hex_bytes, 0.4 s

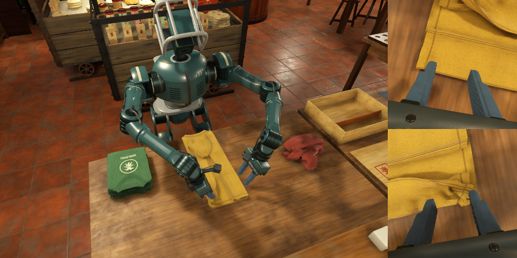R 44 821 526, 40 91 14, 33 0 -94, 43. L 186 819 586, -39 91 -13, -35 -2 94, 42. Base. Camera 1691, -1 68 73, 100 2 0

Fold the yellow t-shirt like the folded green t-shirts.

7F981A8028038098559B784477C8457F58278799DB800800800
